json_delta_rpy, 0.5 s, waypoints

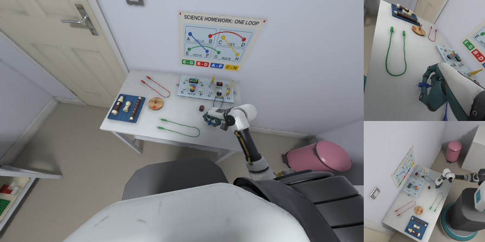R 388 -229 19, -5 11 -99, 84 54 2, 0, tips 16 35 106, 22 55 108, 6 45 63, -10 43 56, -22 42 51. Base. Head -9 57. Camera 101 -15 637, 46 -9 -88, -16 -99 1

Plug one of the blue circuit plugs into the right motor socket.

{"arm": {"position": {"x": -6.3, "y": 0.2, "z": -22.4}, "rotation": {"roll": 0.3, "pitch": 1.5, "yaw": -2.5}, "thumb": {"thumb_x": 3.2, "thumb_y": 12.2, "thumb_z": -6.2}, "index": {"index_x": -1.4, "index_y": -10.8, "index_z": -6.3}, "middle": {"middle_x": 0.0, "middle_y": -0.2, "middle_z": 0.4}, "ring": {"ring_x": -0.3, "ring_y": -0.2, "ring_z": 0.1}, "little": {"little_x": 0.4, "little_y": 0.0, "little_z": 0.0}}}
